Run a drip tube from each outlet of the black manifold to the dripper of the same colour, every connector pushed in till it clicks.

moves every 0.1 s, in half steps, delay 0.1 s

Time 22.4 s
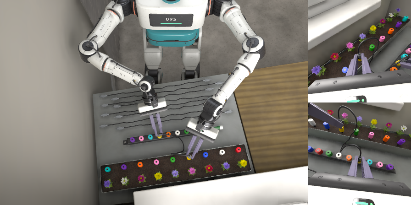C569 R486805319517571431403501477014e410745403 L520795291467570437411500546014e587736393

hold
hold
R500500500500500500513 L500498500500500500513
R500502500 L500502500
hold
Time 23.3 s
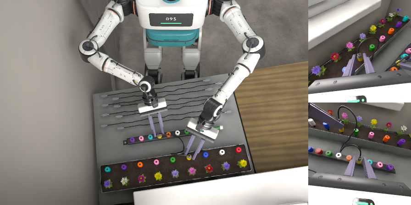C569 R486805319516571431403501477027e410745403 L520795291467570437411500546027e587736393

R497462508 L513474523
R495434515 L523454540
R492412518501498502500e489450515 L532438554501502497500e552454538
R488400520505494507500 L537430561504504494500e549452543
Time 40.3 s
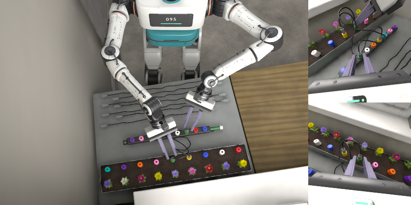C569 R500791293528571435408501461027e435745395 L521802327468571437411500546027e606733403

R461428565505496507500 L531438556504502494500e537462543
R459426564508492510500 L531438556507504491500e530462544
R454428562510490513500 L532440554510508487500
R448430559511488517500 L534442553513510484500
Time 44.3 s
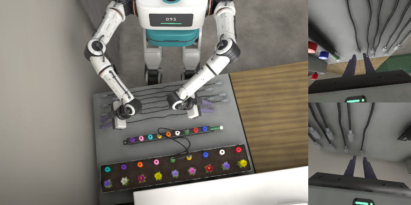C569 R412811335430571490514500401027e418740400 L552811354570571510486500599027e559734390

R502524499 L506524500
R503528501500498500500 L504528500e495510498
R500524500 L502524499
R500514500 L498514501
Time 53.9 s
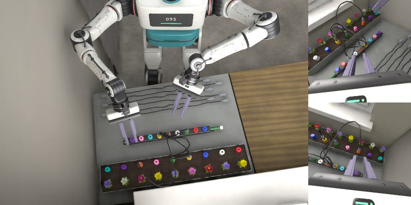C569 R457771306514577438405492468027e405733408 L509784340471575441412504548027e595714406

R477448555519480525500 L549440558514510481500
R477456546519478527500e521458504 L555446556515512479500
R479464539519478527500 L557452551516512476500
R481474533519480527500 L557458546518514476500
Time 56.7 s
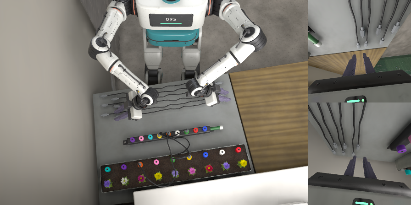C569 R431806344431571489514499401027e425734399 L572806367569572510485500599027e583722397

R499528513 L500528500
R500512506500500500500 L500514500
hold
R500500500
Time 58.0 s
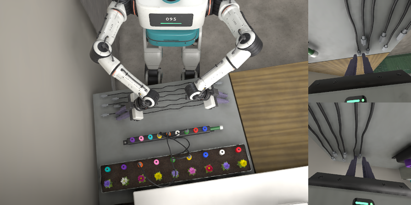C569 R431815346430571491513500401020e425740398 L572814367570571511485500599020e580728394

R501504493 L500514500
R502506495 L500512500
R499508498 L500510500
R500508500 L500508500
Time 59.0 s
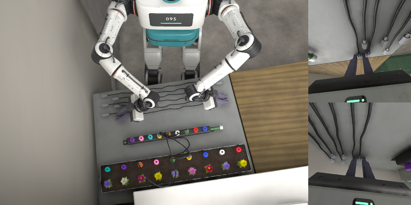C569 R431817345430570491513500401020e426742397 L572817367570571510485500599020e579730393

hold
hold
L502504499
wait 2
R499486498499502496500 L501492493497500503500
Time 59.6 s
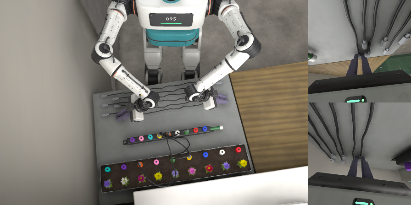C569 R431817346430570491513500401014e426742397 L572817367570571511485500599014e579730393

R501464497496506491500e488474507 L500480485494498507500
R505436496492510486500e482456514 L499460475492494512500
R510418492488514481500 L496448467488490518500
R513412490487516477500 L495448465487488520500e530466522
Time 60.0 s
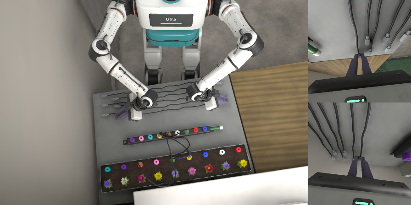C569 R432810345434574491509496400014e423736399 L572813363566574509483503599014e582727395

R517416489486518475500 L493454466485488521500
R518422486486518475500 L492460469485488521500
R522428485485518474500 L495462472485488521500
R522432485485518474500 L496466474483488522500
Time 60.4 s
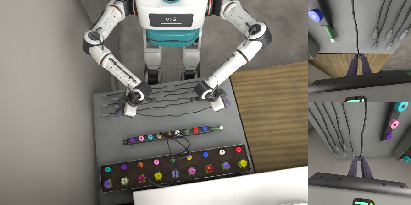C569 R435792342447584490495485401014e419728403 L571802356553585506473510596014e589721399

R523436482485518474500e493472516 L495470476483488522500
R525442481484520472500 L493472477485488521500
R527446481484520472500 L495474476485488523500
R526450479485518474500 L495476476484488524500
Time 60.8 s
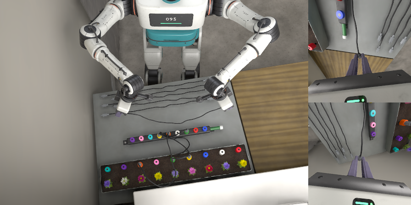C569 R441777339464592487477477405014e418723406 L570795351538593499462516591014e596719404

R527454476483518474500 L496478478483488522500
R529458476483520473500 L494480481485488521500e529494523
R529462476483520473500 L494480481485488521500
R529466476484518472500 L494480481485486521500
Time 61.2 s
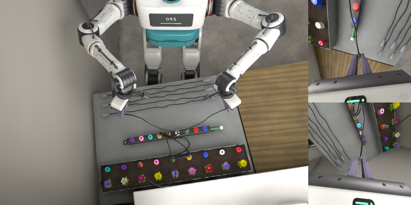C569 R447767334481596479458473413014e417720407 L569791346522597491451519585014e603718408

R532470472484518472500 L497482482485488523500
R531476470484520472500 L497484482484488524500
R533480470483520473500e489498504 L495486483483488522500
R532486468483518473500 L495486483485488521500
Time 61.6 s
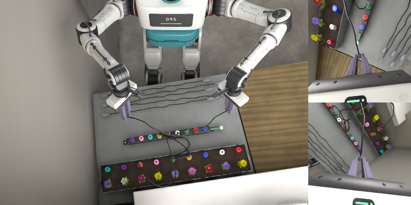C569 R453760328497595470440474424014e416720408 L568787342507598480440520577014e611720413

R533490465484518472500 L495486483485488521500
R535498463484518472500 L497488482484488524500
R536504460483518473500 L497490482484488524500
R538512455483518473500 L497490482485488521500
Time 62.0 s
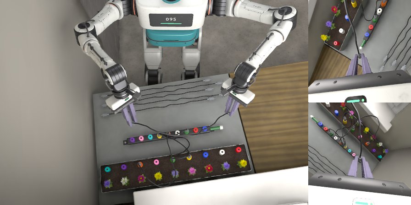C569 R461758320512590458425480436014e413722408 L567784338493595469430518569014e618723418

R538520450484520472500 L495490483485488521500
R541534445485518474500 L497492482485488521500
R543546442484516476500e505534485 L499492481485488523500
R542556438485516478500e512536482 L496494480484488524500
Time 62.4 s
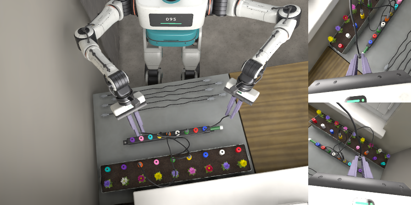C569 R469763310522581446414490450014e412728405 L566781334482588457421513560014e624727423

R538564438487514479500e520540479 L498494479483488522500
R534574439491510484500 L498494479485488521500
R530576441494506490500 L499496477485488521500
R525568449 L499498477486490519500
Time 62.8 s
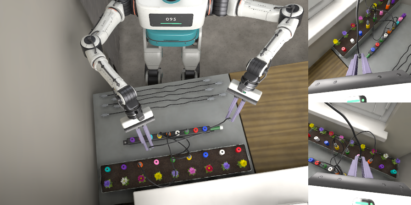C569 R478776297527572437409499460014e417737401 L566780330472579445414506551014e628732428

R518558458 L501498476489492515500e505504507
R512540471 L502498478e499500498
R507526484 L501498482499498503500e494498491
R501510493 L500500489
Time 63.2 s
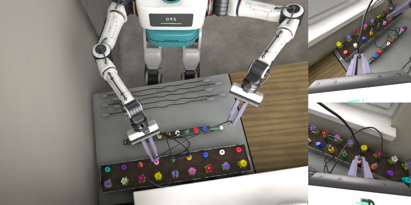C569 R482789287528571436408501460014e427745397 L566780325468571437411500546014e630734429

hold
hold
hold
R500504500
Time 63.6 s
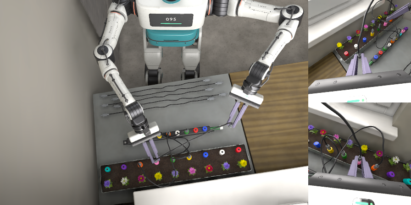C569 R482791287528571435408500460014e428746396 L566780323468571437411500545014e629733428

R499508498
R499510498
R500510500
R501512502
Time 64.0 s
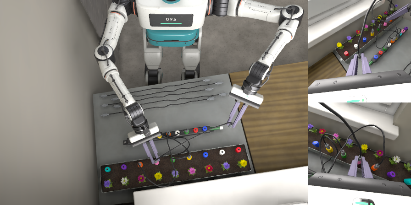C569 R482792286528571435408500460014e428747396 L566780323468571437411500545014e629733428

R498516501503500501500
R498522501
R497530503505502502500
R495536504508502503500
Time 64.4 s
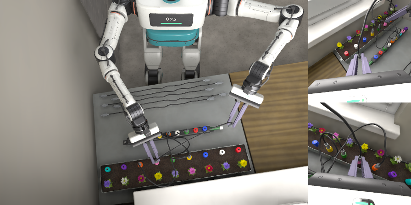C569 R482794286528571435408500461014e428748396 L566779323468571437411500545014e629733428

R493546505
R493556505510500504500
R492564507513500506500
R490564508
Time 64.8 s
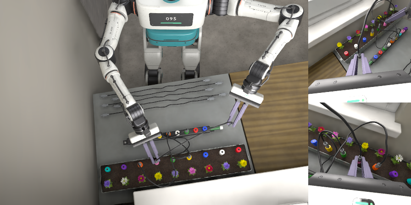C569 R482795286528571435408501461014e428749396 L566779324468571437411500545014e629733428

R490570508
R490570508516500507500
R490568508
R494552507513500506500
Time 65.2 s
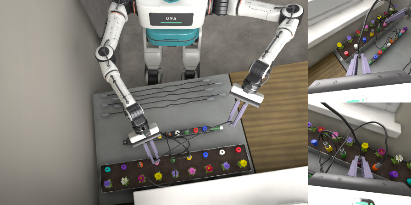C569 R482795286529570435408501461014e428750396 L566779324468570437411500545014e629733428

R495536504509500505500 L500504494
R497520503506500504500e503496501
R498506501503500503500e503492501
R498500501e506490500
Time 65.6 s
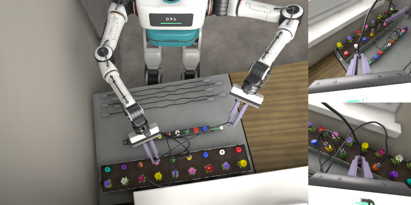C569 R482795286529570435408501460014e427749396 L566779323468571437411500545014e629734428

R500498500501500502500
R500496500
hold
hold
R500500500500500500513
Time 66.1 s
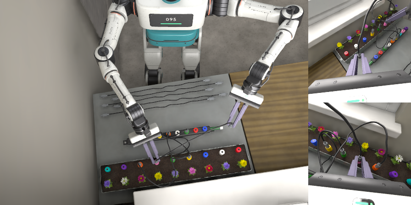C569 R482795286528571435408500460014e428748396 L566779323468571437411500545014e629734428

R500502500
hold
L498498501
L495482504
R499500503 L488462507
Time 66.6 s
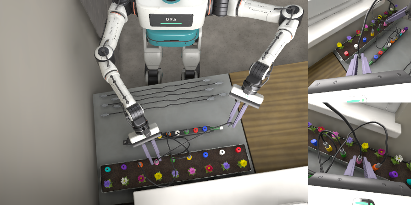C569 R482795286528571435408500460027e428748396 L566779323468571437411500545014e629733428

R494490511 L467442515
R487476522 L444432527
R477456539 L428432535e477456490
R470440553 L420438536e471452486
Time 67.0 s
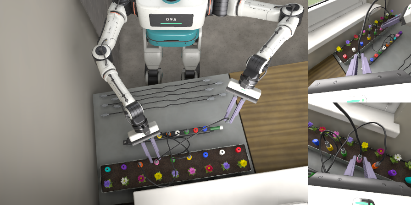C569 R481793289528571435408500461027e424746397 L559768327468571437411500545014e627729427

R465434559503496503500 L413448535e465452482
R461436559506494509500 L407458533e459454478
R456438556509492512500 L404466530e452454476
R453438555510490513500 L400474529e445454475
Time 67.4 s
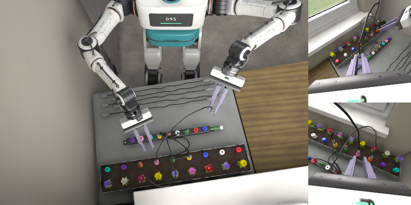C569 R474779300527572436409498459027e411738403 L540756334468571437411500545014e620718424

R448440553510488515500 L396484526e437456471
R445442550511488517500 L396492520e430460470
R441446547512486519500 L395502512e424466466
R438452544513486521500 L395514505e419474464
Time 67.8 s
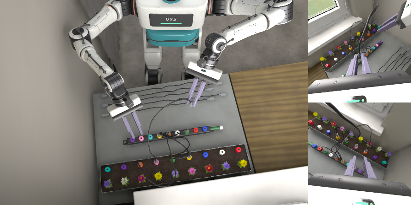C569 R462766312524579443413491451027e404730410 L518752340468571437411500545014e606709417

R438458540513484523500 L397528500e416484462
R439464537514484525500 L402538492e414496463
R442472532515484526500 L409548482e416506462
R446478528515484526500 L415558476e419516464
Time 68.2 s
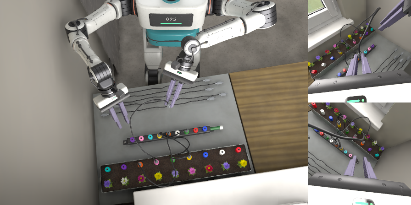C569 R449756321516587453422482440027e402724413 L496758340469571437411500545014e587705409

R457486522513484523500 L423566468
R468492517512488519500 L431574463
R478496511508492514500 L440578457
R487498505506496509500 L449580454e436548469
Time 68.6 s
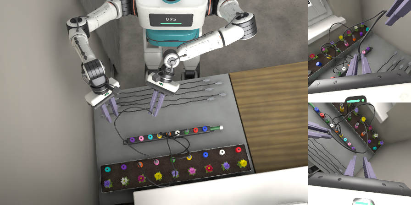C569 R439753326506593464433476430027e406720413 L478772333468571437411500545014e569710401

R494500500501498504500 L455582451e440552474
R498500501 L461582451e445560477
R500500500500500500500 L471576454e455560479
L479562459e464550486
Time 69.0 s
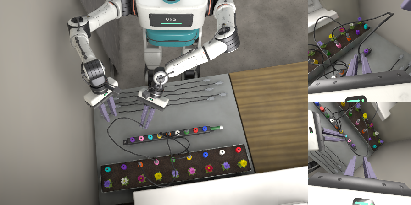C569 R438753327503594465436475428027e407719413 L468789323468571437411500545014e556722395

L488542470
L494526481
L499512492
hold
